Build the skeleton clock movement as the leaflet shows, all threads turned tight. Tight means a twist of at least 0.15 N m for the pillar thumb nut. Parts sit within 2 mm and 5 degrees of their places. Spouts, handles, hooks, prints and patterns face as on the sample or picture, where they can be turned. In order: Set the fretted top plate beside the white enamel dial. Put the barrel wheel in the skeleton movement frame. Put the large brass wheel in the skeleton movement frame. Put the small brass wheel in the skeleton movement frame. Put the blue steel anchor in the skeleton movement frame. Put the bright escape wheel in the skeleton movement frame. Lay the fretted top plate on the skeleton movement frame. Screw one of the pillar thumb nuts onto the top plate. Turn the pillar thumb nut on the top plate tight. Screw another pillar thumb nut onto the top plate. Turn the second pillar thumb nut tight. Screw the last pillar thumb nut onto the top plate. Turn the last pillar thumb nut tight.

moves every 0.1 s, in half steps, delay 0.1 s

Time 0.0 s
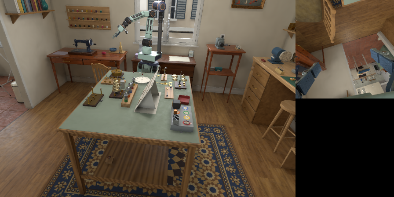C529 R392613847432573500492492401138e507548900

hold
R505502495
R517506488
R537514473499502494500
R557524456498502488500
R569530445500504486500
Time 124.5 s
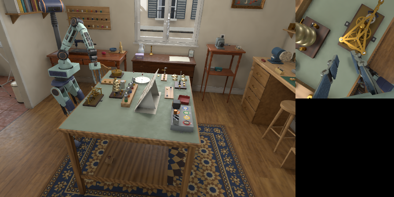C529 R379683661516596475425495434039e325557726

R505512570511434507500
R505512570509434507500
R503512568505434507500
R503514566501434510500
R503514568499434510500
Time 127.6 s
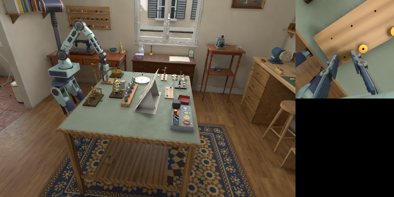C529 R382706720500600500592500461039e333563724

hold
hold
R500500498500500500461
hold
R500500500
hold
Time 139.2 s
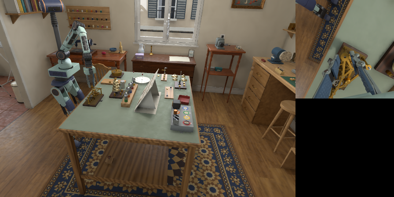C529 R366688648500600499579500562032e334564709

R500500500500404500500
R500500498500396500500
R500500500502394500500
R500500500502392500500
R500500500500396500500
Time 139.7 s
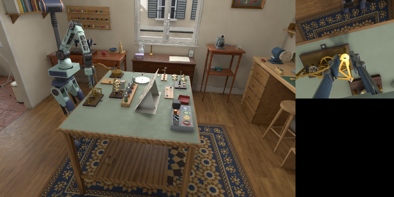C529 R366688648500600500500500600032e328561704

R500500500500394500500
R500500500500394502500
R500500500500396502500
R500500500502394500500
R500500500502396500500
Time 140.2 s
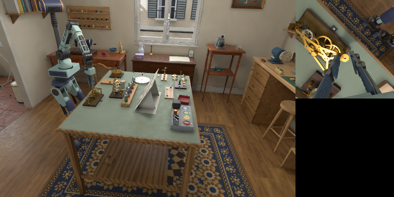C529 R366688648500600499415500553032e323559698

R500500500502396500500
R500500502500396500500
R500500500500394500500
R500500500500394502500
R500500500502394502500
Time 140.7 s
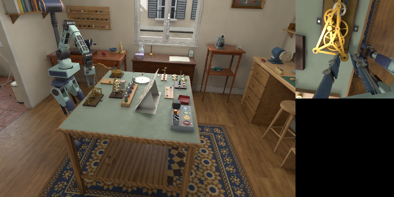C529 R366688648500600499409500458032e318558692

R500500500502396500500
R500500500500394500500
R500500500500394500500
R500500500502396500500
R500500500502396500500
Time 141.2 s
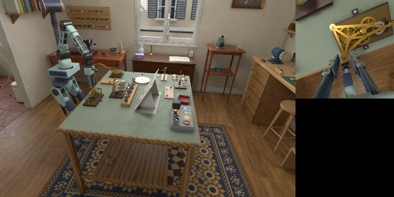C529 R366688648500600500496500400032e313558685

R500500500500394500500
R500500502500394500500
R498500502500394502500e480506472
R500502500500396502500
R500502498500396500500
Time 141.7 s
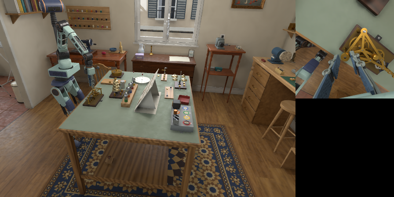C529 R366688649499600499576500435032e309559680

R500500500502396500500
R500500500502394500500
R500500500500394500500
R500500500500394500500
R500500502502394500500
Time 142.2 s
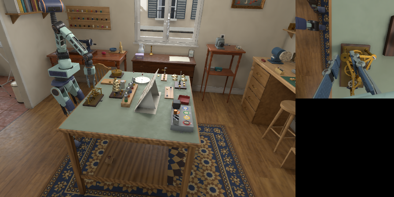C529 R366688648500600499596501529032e304561673

R500500500502396500500
R500500500500396500500
R500500500500418500500e477518467
R500500500500460500500
hold
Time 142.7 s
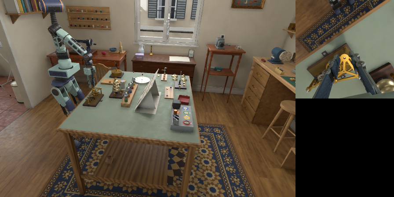C529 R366688648500600499540501592032e298564665

hold
R500500500500502500485
hold
hold
hold
hold
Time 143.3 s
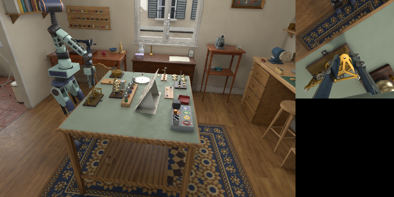C529 R366688648500600499539501592032e298565664

hold
hold
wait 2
R500500500500500500490
hold
hold
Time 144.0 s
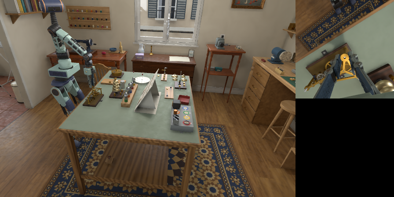C529 R366688648500600499540501592023e298565664

hold
hold
R500500500500544500500
R500500500500588500500
R500500500500604500500
R500500500500606500500
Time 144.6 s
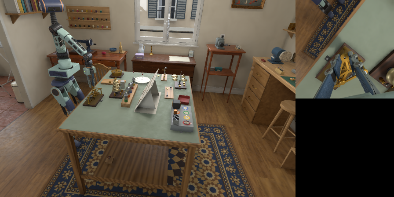C529 R366688648500600500574500567023e300563667

R500500500498604500500
R500500500498604500500
R500500500500606500500
R500500500500606500500
R500500500498606500500
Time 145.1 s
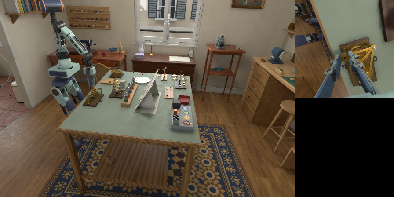C529 R366688648500600500597500474023e305560674

R500500500498604500500
R500500500500606500500
R500500500500608500500
R498500500500606500500
R498500500500604500500
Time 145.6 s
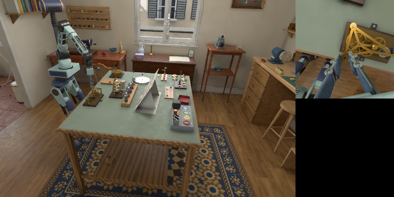C529 R366688648500600500530500405023e310558681

R498500500500606500500
R498500500498604500500
R498500500498606502500
R500500500500606500500e514500514
R500500500500606500500
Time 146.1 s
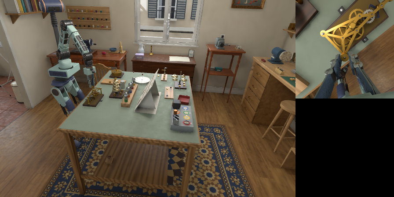C529 R366688649500600500436499423023e315558688

R500500498500604500500
R500500498500604500500
R498500498498606500500
R498500498498606500500
R498500498498606500500
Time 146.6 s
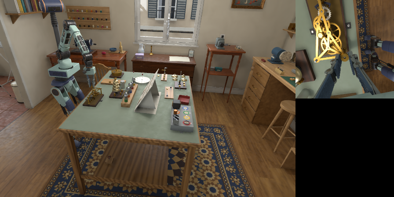C529 R366688649500600500401500512023e320558692

R498500498498606500500
R500500500498604500500
R500500500500606500500
R500500500500606500504
R500500500498606500500
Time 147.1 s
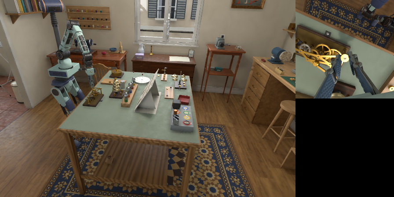C529 R366688648500600500456500590022e325559699

R502500500498606500500
R502500500498606500500e519508522
R502500498498604500500
R502500498498604500500
R500500498498600500500e531520538
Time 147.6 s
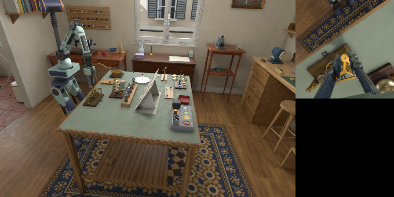C529 R366688649500600500552500585022e330562705

R502500498498560500500
R501500496498522500500
hold
hold
R500500498e505504509
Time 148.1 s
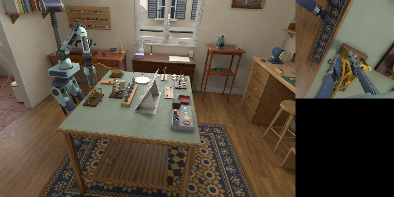C529 R366688649500600500580500560022e335564710

R502502498498500500510e508506513
Re505504509
hold
R498500502500498500500
R498500502500490500500
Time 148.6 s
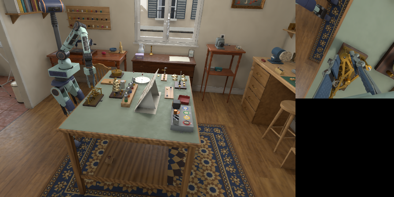C529 R366689648500600500580501560032e336565712

R500500500500454500500
R500500500500414500500
R500500500500396500500
R498500500502392500500
R500500500502392500500
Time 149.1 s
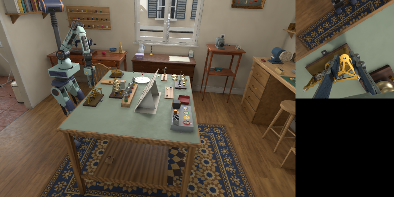C529 R366689649500600499528501596032e332563708

R500500500500394500500
R500500500500394500500
R500500500500392502500
R500500498500392502500
R500500500502394500500
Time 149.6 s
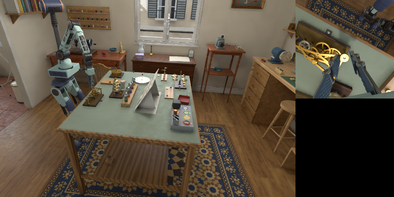C529 R366689649499600499433500574032e326560701

R500500500502394500500
R500500500500392500500
R500500500500392500500
R500500500502394502500
R500500500502394502500
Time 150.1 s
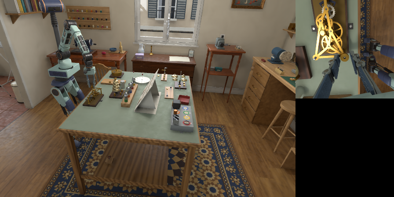C529 R366689649500600499402500482032e321558694

R500500500500392500500
R498500500500392500500
R500500500502392500500
R502500500502392500500
R500500500500394500500
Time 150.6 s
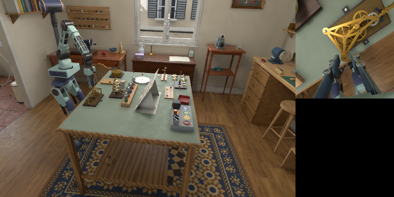C529 R366689649500600500463500407032e316558688

R498500500500394500500
R500500500500392502500
R500500500500392502500
R500500500502392500500
R500502500502392500500
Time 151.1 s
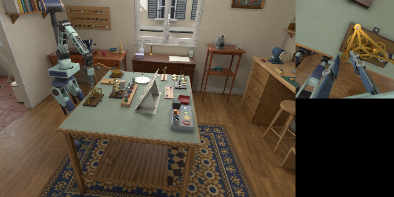C529 R366688649500600499560500420032e312558683

R500502500500394500500
R500500500500394500500
R500500500500394500500
R500500498502394500500
R500500500502392502500e477510465
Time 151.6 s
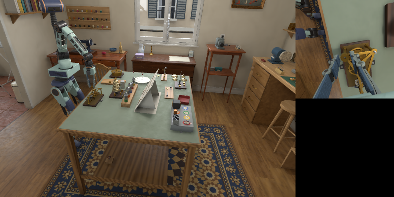C529 R366689648500600499600500508032e307560676

R500500500500392500500
R500500500500398500480
R500500500500436500500
hold
hold
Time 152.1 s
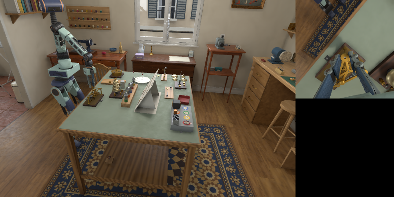C529 R366688648500600499564501577024e302562669

hold
hold
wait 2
R498500500500544500500
R498502500500586500500
R498502500500602500500
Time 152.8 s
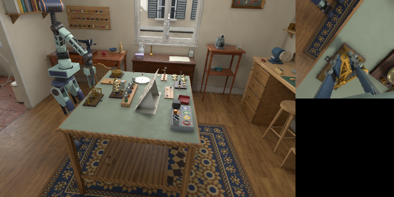C529 R366689648500600499574500567023e302562670

R500502500500604500500
R500502500500604500500
R500500500498602500500
R500500500498602502500
R500502500500604500500
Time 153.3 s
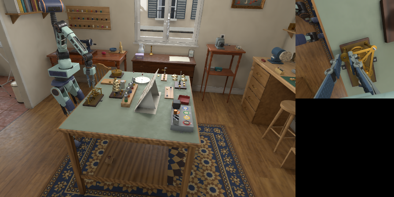C529 R366689648500600499597500477023e307559677

R500500500500602500500
R500500500500604500500
R500500500498604500500
R500500500498604500500
R500500500500604500500
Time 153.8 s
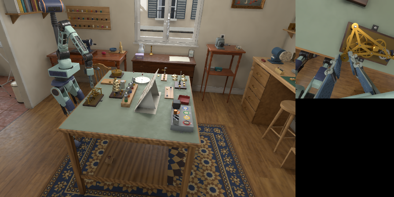C529 R366689648500600500535500406023e313558683

R500500500500602500500
R500500500498604500500
R500500500498604500500
R500500500498604500500
R500500500500602500500
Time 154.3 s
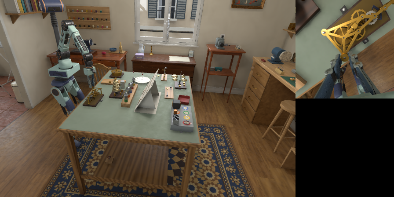C529 R366689649500600500441500419023e317558689

R500500500500604500500
R500500500498604500500
R500500500498602500500
R500500500498602500500
R500500500498602500500
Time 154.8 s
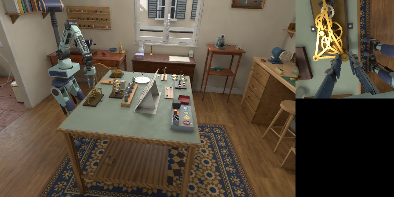C529 R366689649500600500400500504023e322559695

R498500500498600500500e512504517
R498500500500578500500
R498500500500556498500
R498500500500546500500
R500500500500544500500
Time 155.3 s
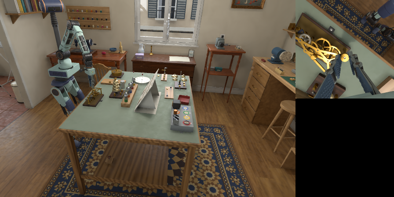C529 R366689649500600500432500573023e325560699

R500500500500542500500
R500500500498542500500
R500500500498542500500
R500500500500542500500
R500500500500542500500
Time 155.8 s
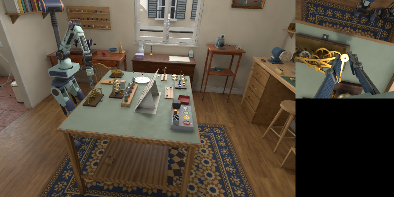C529 R366689649500600500467500594022e328561702

R500500500498542500500
R500500500498542500500
R500500500500544500500
R500500500500542500500
R500500500498542500500
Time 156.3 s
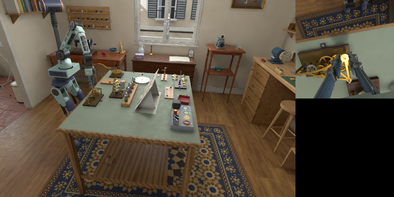C529 R366689649500600500507500600022e330562705

R500500500498544500500
R500500500500542500500
R500500500500490500500
hold
hold
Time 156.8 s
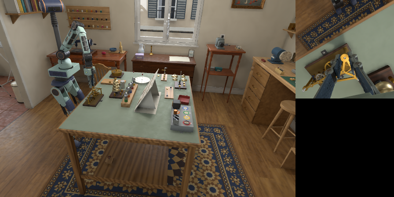C529 R366689649500600500531500595022e332563707

hold
hold
R500500500500498500511
hold
hold
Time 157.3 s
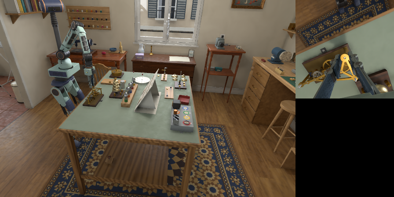C529 R366689649500600500527500596029e332563707

hold
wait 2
R500486502
R503474506500498500506
R508464517500484500500
R514464530500464500500
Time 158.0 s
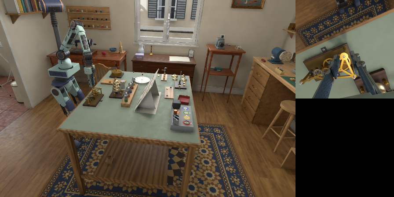C529 R366685650500600499525501597037e330561708

R518476542500440500500
R518490544500420500500
R522500548502412500500
R523506553502410502500
R524510557500410500500
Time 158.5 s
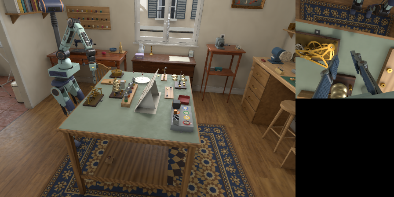C529 R372681661500600500460500592039e324557711

R524510557500412500500
R524510557502412500500
R526510557502412500500
R525512555502412500500
R523512555502412500500
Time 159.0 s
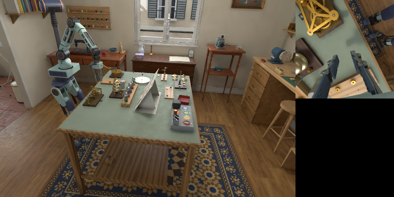C529 R378684677500600500405500530039e322556712

R523514555500414500500
R526514557500412500500
R525514555502412500500
R523516553502412500500
R521518556502410500500
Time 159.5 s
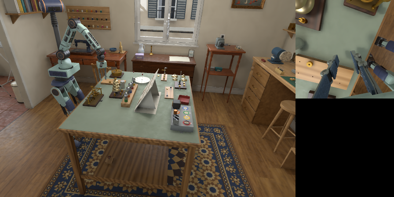C529 R385688692500600500413500450039e324557712

R524518557500410500500
R525518553500412500500
R523518553502412500500
R521518550502412500500
R520520544502416500500
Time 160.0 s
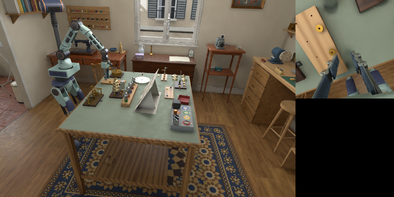C529 R391693707500600500480500402039e329560711

R518526542500428500500
R515532536500444500500
R511532525502470498500
R506530511
R501518504
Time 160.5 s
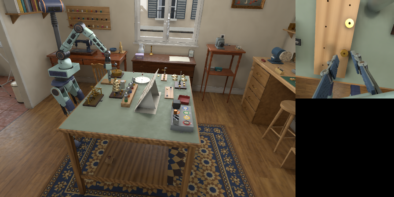C529 R395700716500600500531500405039e336565710

hold
R500498500500500500500
hold
R500500500
R502504498
R504508497498502500500
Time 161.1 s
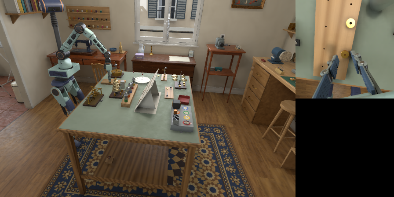C529 R395702717500600500531500405039e337566711

R504510499
R500510502
R498510500
R498510498
R500510500
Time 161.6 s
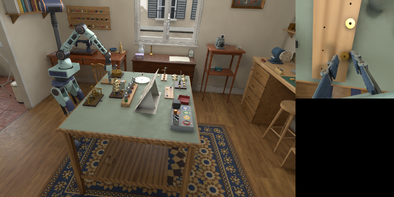C529 R396704717500600499530500405039e339568711

R500510500
hold
R500502500
hold
hold
R500500500500500500461
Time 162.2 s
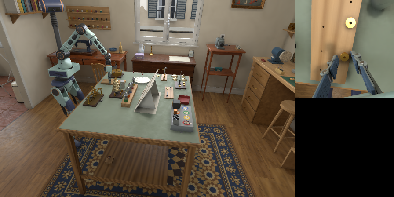C529 R396706717500600499530499405039e340569711

hold
hold
hold
hold
hold
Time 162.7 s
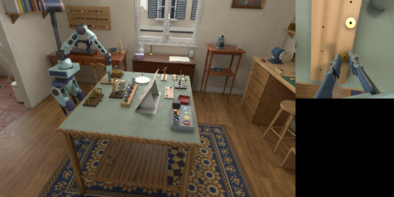C529 R396706717500600499530499405024e340569711

R500494498
R500480498
R499462490500498500500
R495444478500492500500
R491440463502482500500
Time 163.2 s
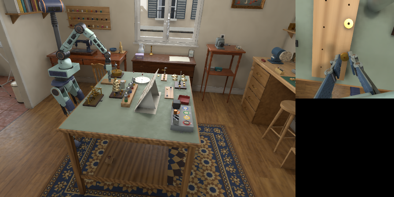C529 R396700715500600499531499405023e337567711

R490450451500470502500
R488460441500462502500
R487464433500458500500
R485466429500458500500
R484468427500458500500
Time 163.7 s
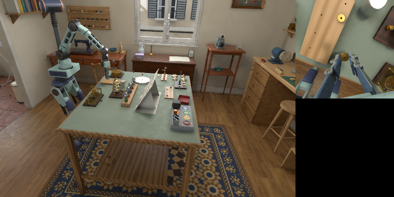C529 R392688700500600500559500420023e327560702

R484468425500458500500
R484468425500458500500
R484470427500460500500
R484472427500458500500
R484474427500458500500
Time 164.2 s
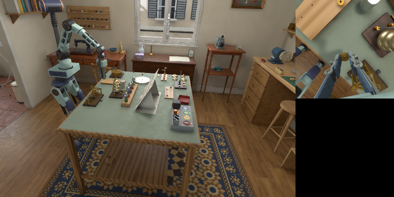C529 R388679680501600500586500448023e318557693

R484478425498458500500
R484482427498458500500
R484484427500458500500
R484486425500458500500
R484490423500458500500
